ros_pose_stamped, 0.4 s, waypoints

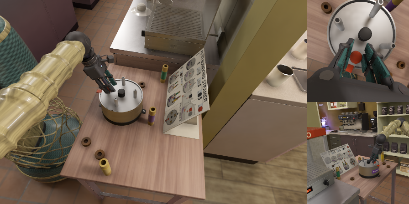R 560 -49 161, 38 0 -92, -1 -100 0, 30. Camera 709 -580 756, 7 61 -79, 100 1 10
pose: {position: {x: 0.5596, y: -0.0486, z: 0.1608}, orientation: {x: 0.981, y: -0.003, z: 0.195, w: 0.001}}
gripper: {position: 0.0298}

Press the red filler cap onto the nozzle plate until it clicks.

pose: {position: {x: 0.5595, y: -0.0496, z: 0.1502}, orientation: {x: 0.982, y: -0.003, z: 0.191, w: 0.002}}
gripper: {position: 0.0181}
